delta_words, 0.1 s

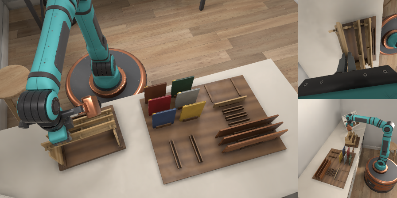R -293 733 278, 0 100 1, -34 -1 94, 5. Base. Camera 930, -1 86 50, 100 1 0

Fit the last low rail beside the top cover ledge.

R down 6 tipaway 0 close 5 B500500500
